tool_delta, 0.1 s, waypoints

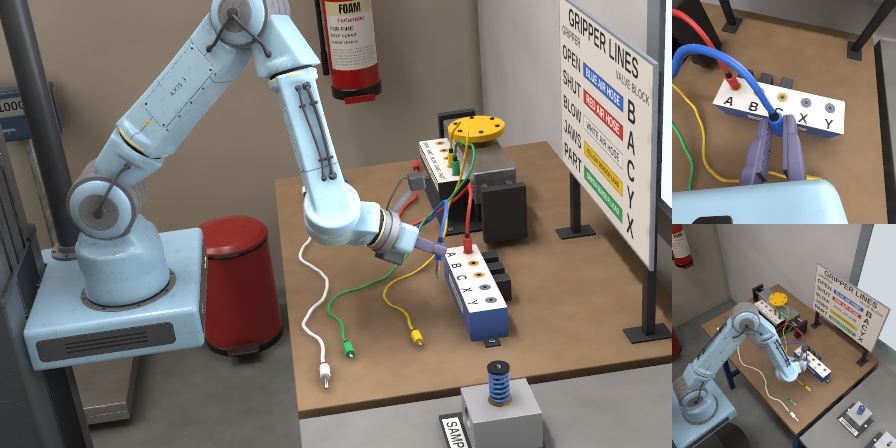R 76 749 1437, 81 54 24, 41 -23 -88, 13. Camera 870, -5 43 90, 99 11 0

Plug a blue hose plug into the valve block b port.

R519486522486520524487
